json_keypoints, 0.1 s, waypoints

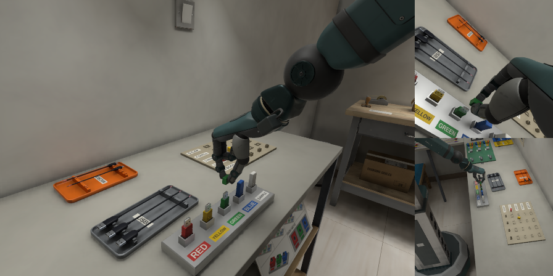R 40 -486 105, 0 -3 -100, -8 -100 3, 0, tips 15 36 124, 16 56 125, 7 44 65. Base. Camera 385 -269 328, -74 -58 -35, -63 77 5
{"arm": {"points": [40.3, -482.7, 224.6, 41.2, -475.9, 104.3, 39.7, -495.8, 104.9], "thumb": [15.4, 35.9, 123.8], "index": [16.4, 55.7, 125.2], "middle": [6.5, 44.1, 64.9]}, "base": [0.0, 0.0, 0.000]}

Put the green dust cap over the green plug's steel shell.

{"arm": {"points": [41.8, -481.5, 206.9, 42.4, -474.3, 86.7, 40.7, -494.3, 87.2], "thumb": [15.6, 41.2, 122.5], "index": [17.1, 50.3, 123.3], "middle": [6.5, 44.0, 65.6]}}
